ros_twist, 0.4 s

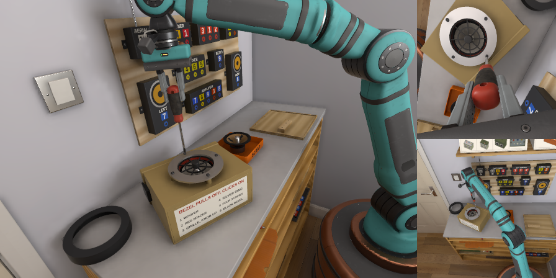R 717 360 1143, -1 0 -100, 92 39 -1, 30. Camera 377 824 1301, 43 -78 -46, -90 -43 -10

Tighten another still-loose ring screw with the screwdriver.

twist: {linear: {x: -0.002, y: -0.003, z: -0.002}, angular: {x: 0.00, y: 0.01, z: 2.01}}
gripper: {position: 0.021}
